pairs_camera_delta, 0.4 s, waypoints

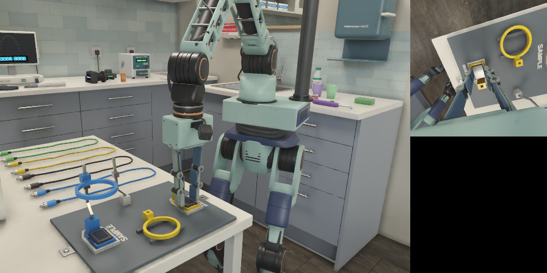R -41 130 743, -3 96 28, -74 17 -65, 30. Camera 367, 2 -96 -28

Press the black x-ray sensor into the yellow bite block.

position x=+0 y=-1 z=-1 rotation rx=-0.1 ry=+0.0 rz=+0.0 grip=-30
